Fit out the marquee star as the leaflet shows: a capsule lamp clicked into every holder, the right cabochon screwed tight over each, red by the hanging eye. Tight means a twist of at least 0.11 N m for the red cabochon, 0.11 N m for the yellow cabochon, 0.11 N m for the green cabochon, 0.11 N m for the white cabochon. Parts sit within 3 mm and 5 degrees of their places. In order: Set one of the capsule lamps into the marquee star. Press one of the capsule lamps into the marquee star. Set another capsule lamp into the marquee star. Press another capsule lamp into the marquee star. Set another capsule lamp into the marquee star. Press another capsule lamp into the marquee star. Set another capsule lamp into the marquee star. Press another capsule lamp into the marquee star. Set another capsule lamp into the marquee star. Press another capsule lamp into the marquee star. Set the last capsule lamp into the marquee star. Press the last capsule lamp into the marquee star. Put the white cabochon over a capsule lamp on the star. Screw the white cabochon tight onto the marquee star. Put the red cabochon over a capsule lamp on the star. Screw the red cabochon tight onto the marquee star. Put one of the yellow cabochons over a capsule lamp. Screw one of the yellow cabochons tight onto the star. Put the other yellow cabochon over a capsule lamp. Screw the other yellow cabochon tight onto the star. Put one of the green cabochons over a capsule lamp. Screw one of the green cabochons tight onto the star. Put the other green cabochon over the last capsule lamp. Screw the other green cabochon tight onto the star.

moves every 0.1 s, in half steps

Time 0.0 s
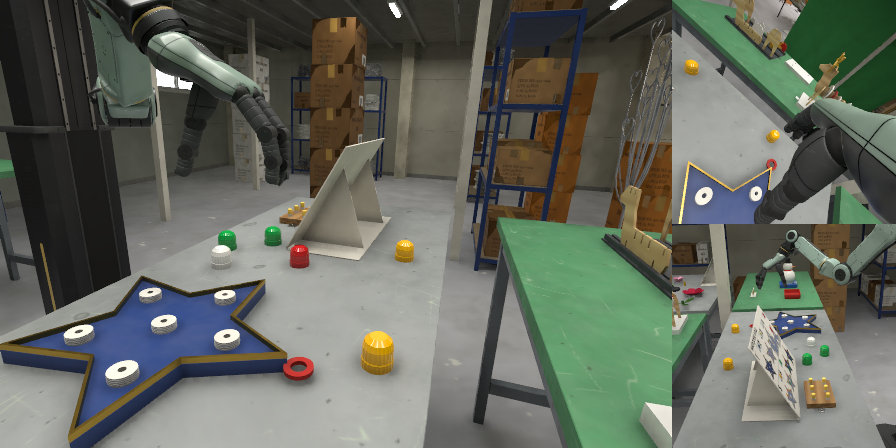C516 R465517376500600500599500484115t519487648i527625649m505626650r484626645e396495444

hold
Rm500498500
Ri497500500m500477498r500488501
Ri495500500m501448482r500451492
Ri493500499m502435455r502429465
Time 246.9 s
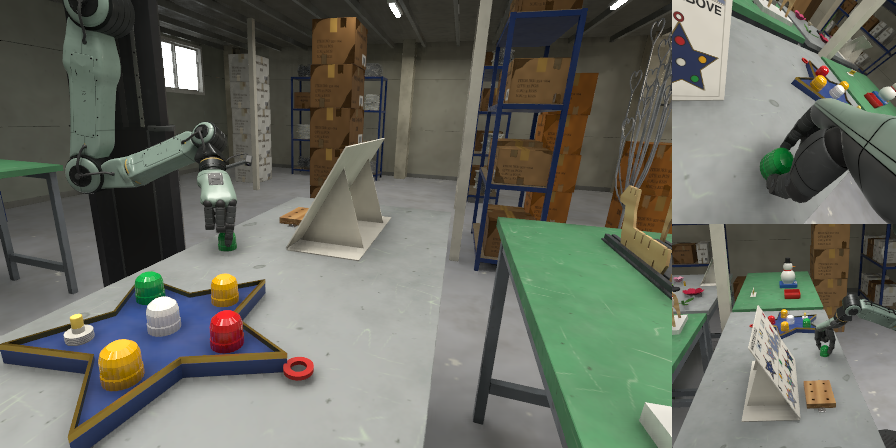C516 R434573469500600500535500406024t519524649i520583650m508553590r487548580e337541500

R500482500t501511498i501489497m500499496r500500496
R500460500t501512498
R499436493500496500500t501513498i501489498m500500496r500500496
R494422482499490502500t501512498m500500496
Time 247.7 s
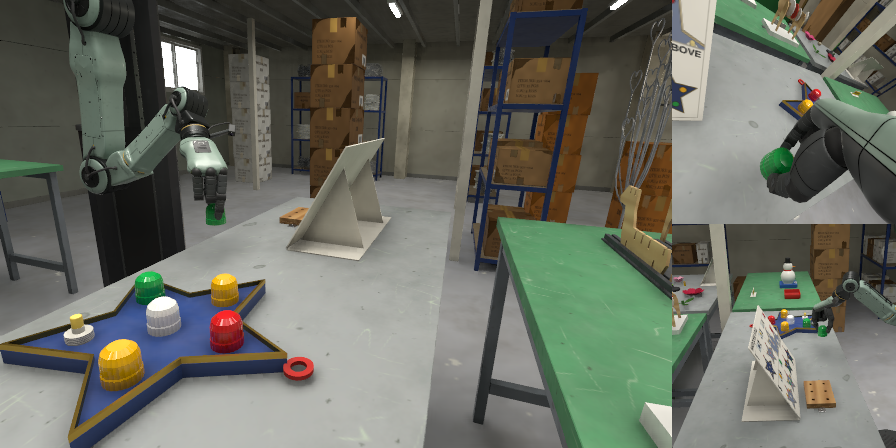C516 R432552456500600500551500414023t519526649i520582650m508552580r487549572e344542503

R489486439498480499500
R488492441500480500500m500501497r500501497
R488494441497478501500
R486498440497478501500
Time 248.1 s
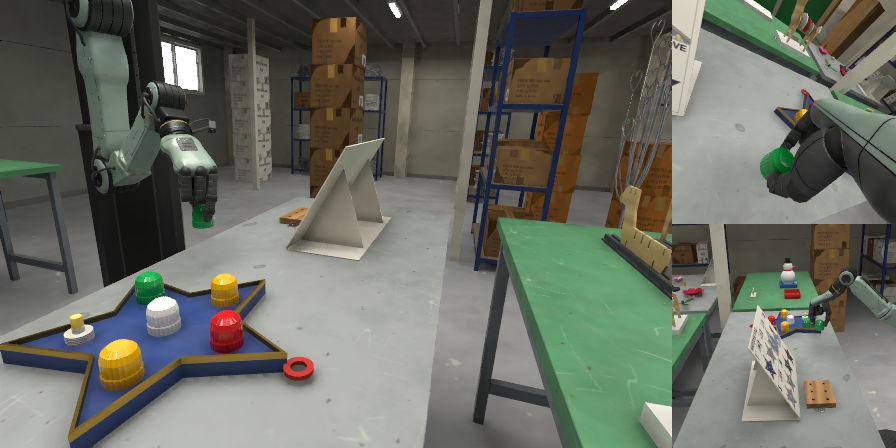C516 R429551443500600500565500424023t519526649i520582650m508553577r487550568e349543505

R487498438498478499500m500501499r500502499
R486498436498474499500
R485500431500472500500
R485500427500470500500
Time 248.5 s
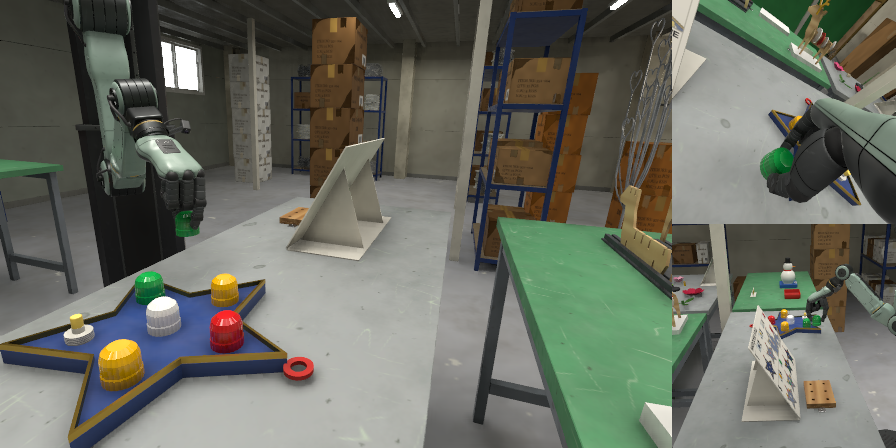C516 R426551428500600500579500439024t519526649i520582650m508554576r487552568e357543500

R485500422497468501500
R482500419497466501500
R483498417500466500500
R483498417500466500500
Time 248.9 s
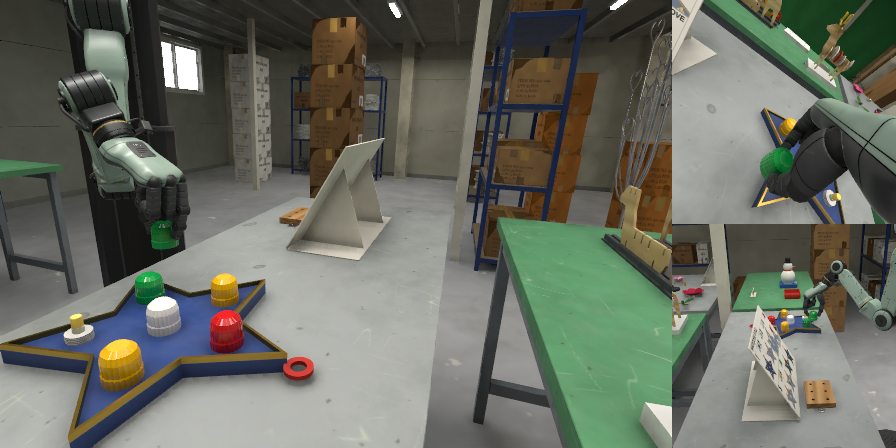C516 R423551409500600500593500463024t519526649i520582650m508554576r487552568e364542484

R482500414500464500500
R482500412500464500500
R481498410499466502500
R480500407499468502500
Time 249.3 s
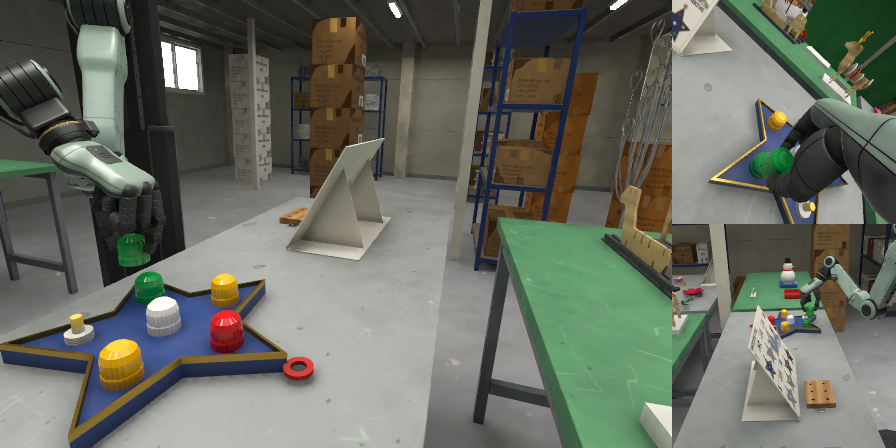C516 R419551389500600500599500490024t519526649i520582650m508554576r487552568e368536463

R480500407498468499500
R481502410498472499500
R482508414499476502500
R485512422497480501500
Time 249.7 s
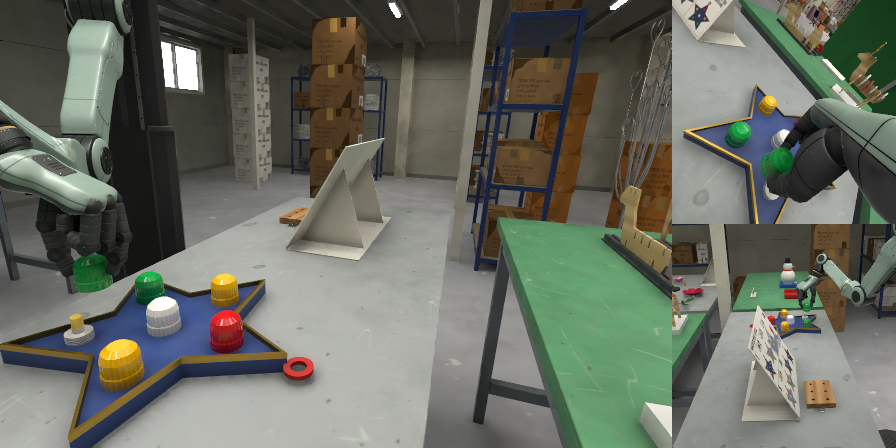C516 R415552369500600501599500511024t519526649i520582650m508554576r487552568e369525442

R490518442498486499500
R493520465498492499500
R495512485
R499504497497500501500
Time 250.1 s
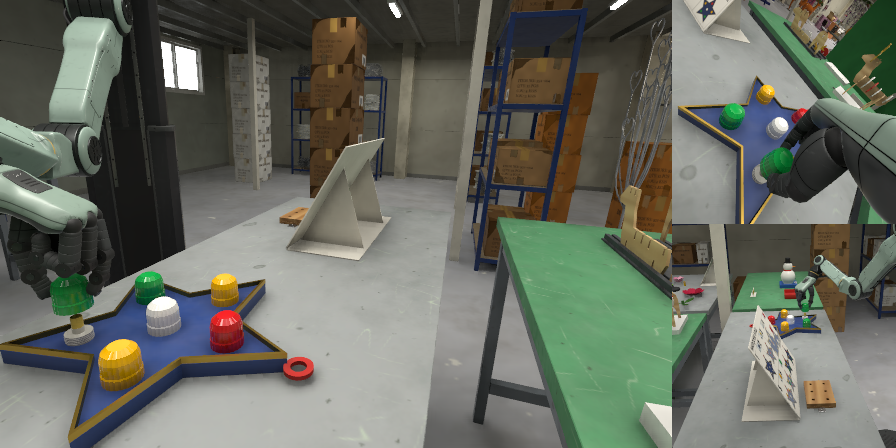C516 R414555362500600500599499517024t519526649i520582650m508554576r487552568e369519434

hold
hold
R500516500
R500532500
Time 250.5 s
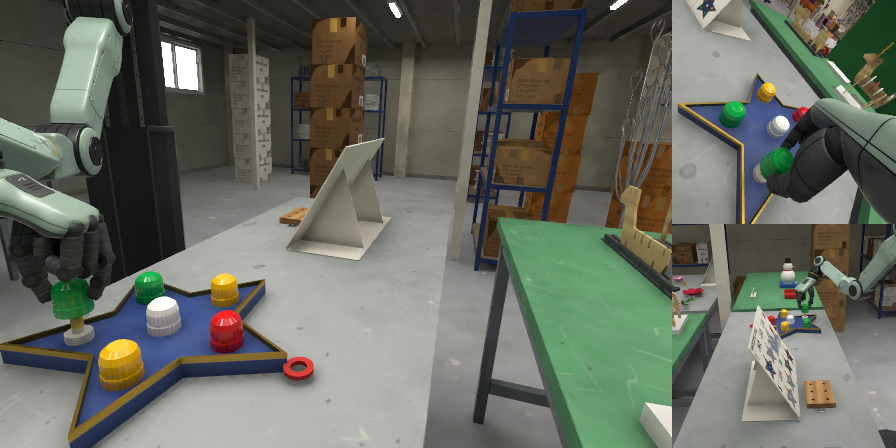C516 R414558362500600500599500517024t519526649i520582650m508554576r487552568e369519435

R499536502
R502532501
R500524500
R500518500
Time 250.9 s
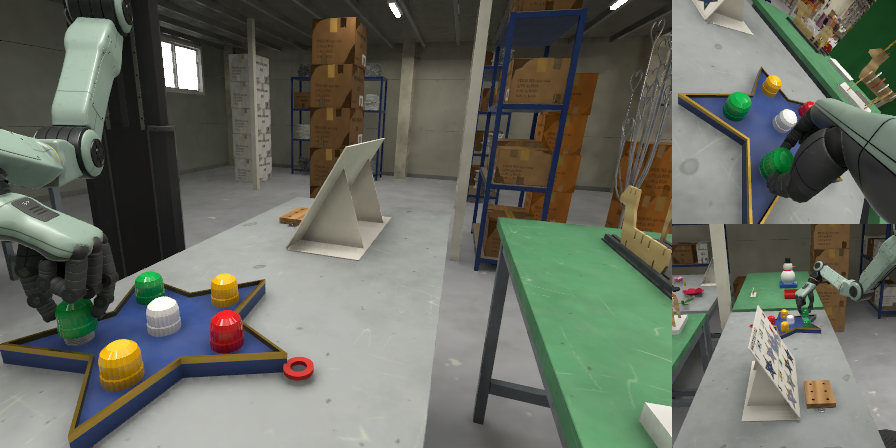C516 R414564363500600500599500517024t519526649i520582650m508554576r487552568e369520436

R500514500
R500512500
R500508500
hold
hold
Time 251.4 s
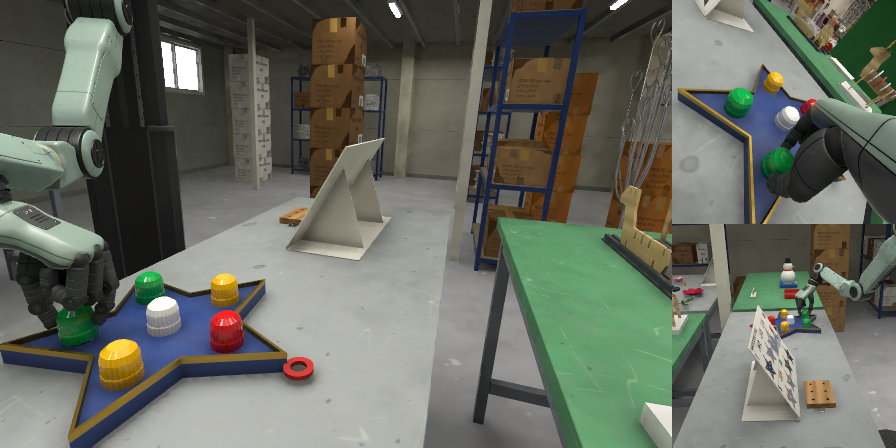C516 R414566362500600499599500517023t519526648i520583650m508554576r487552568e369521436

R500502500500534500500
R500502500500570500500
R499502502500580500500
R500502500500580500500
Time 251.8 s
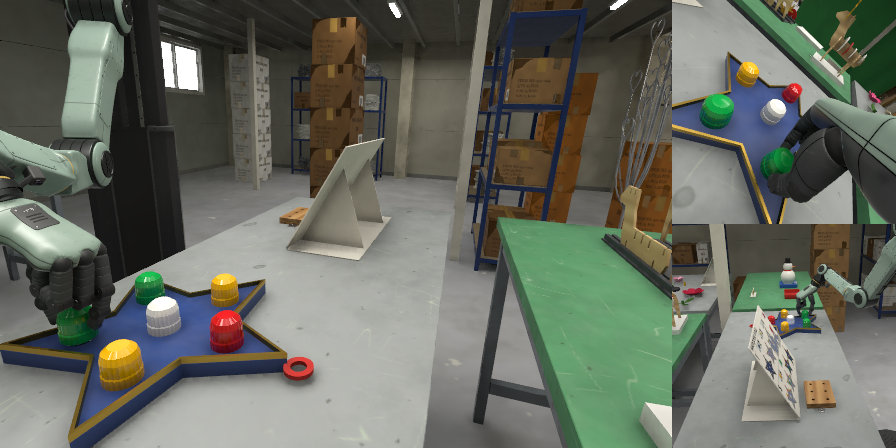C516 R414566362500600500597500476023t518526648i520583650m508554576r487552568e368528447

R500502500500578500500
R500502500498574499500
R499502502498570499500
R499502502498568499500
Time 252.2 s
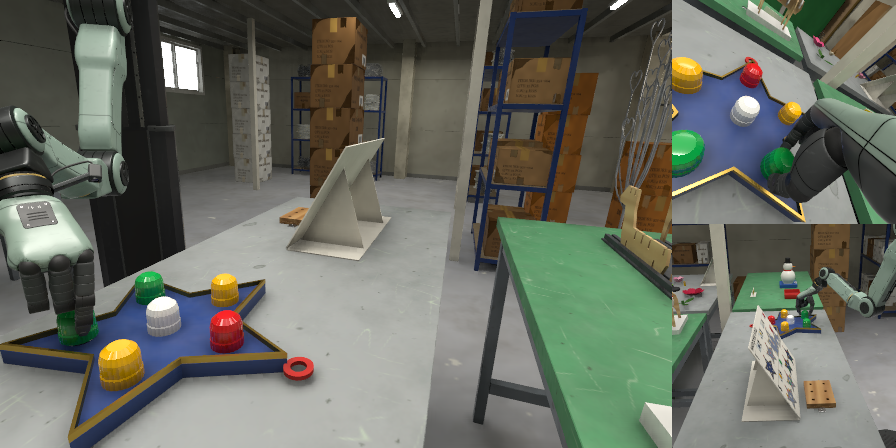C516 R414567362500600500569500427023t519526648i520583650m508554576r487552568e368535460

R500502500500568500500
R500502500499566502500
R500502500499566502500
R500502500499566502500
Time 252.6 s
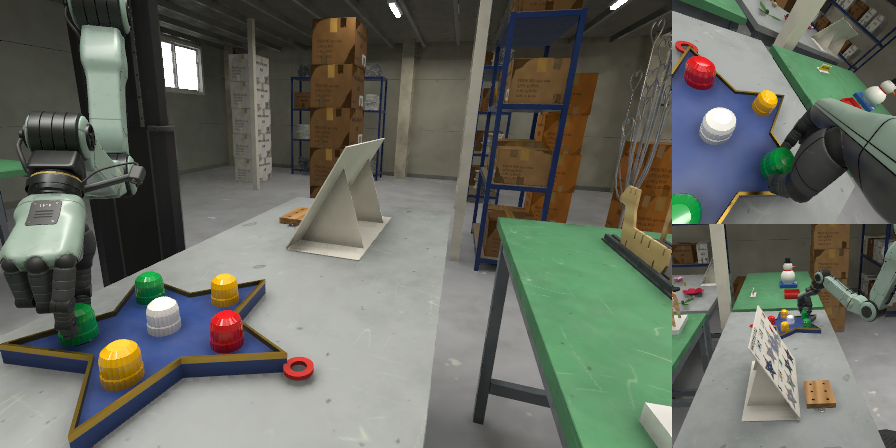C516 R413567362500600500524500403023t519526648i520583650m508554576r487552568e371537466

R499502502499566502500
R499502502500568500500
R500502500500570500500
R500502500499572502500
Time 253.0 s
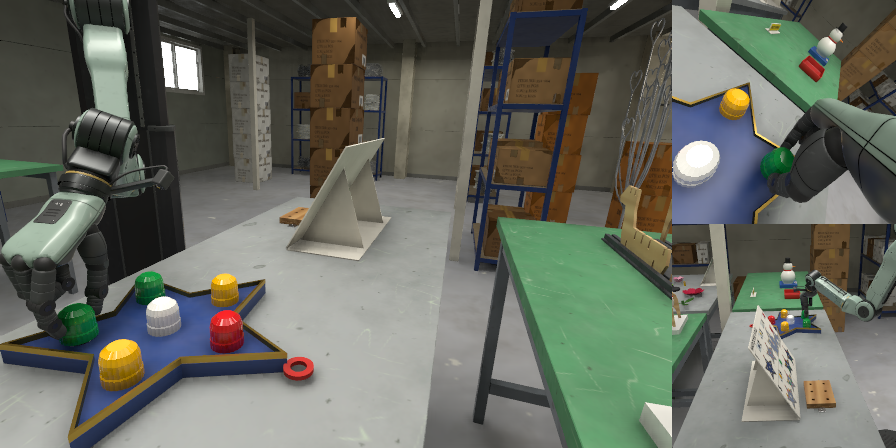C516 R413567362501600500472500404023t519526648i520583650m508554576r487552568e377535464

R499502502501576503500t503511498
R499502502502580501500
R500502500502582501500
R500502500501580503500
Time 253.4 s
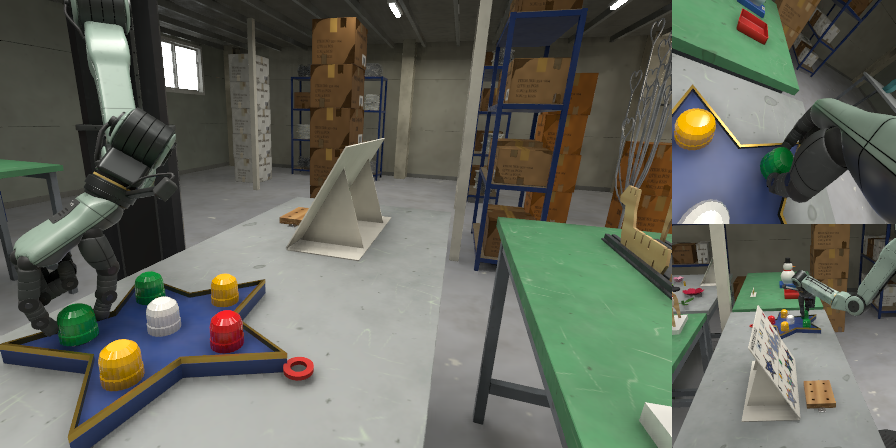C516 R413567362501600499423501436023t520526648i520583650m508554576r487552568e387529455

R499502502501580503500
R501500503502564501500t501506499i501494499
R502500501502534501500t499500500i500501500
R502498501502504501500t500499500
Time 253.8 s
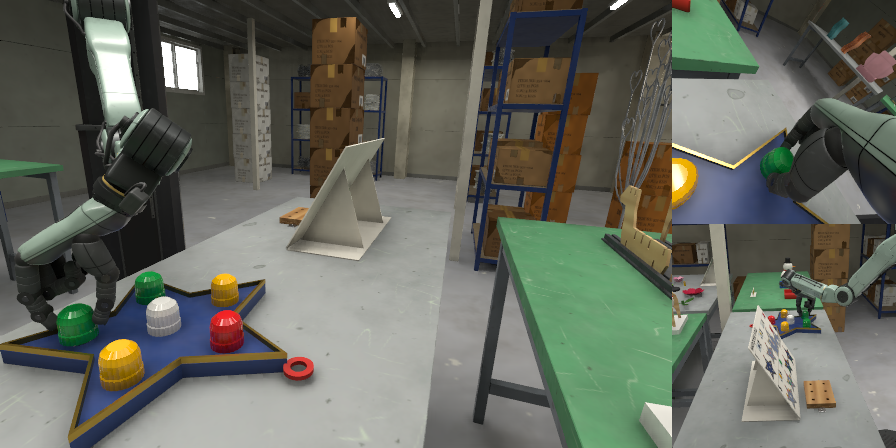C516 R413567362500600499403500477024t520526648i520584650m508554576r487552568e394520445

R501498503502480501500t500499500
R502500501500458500500t500499500i500500499
R503500499498436499500t500499500i500501500
R500500500500424500500t500495500i500504500m500500501r500500501
